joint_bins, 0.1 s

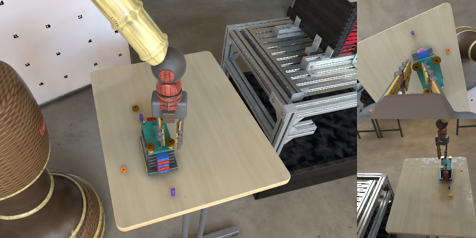R joints 17 27 36 82 0 35 86, 602 -174 842, 0 0 -100, -97 22 0, 33. Torso joints 238. Camera 512 -713 1538, 14 66 -74, 98 -20 1

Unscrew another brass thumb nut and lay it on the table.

128 129 127 127 130 130 168 64 128
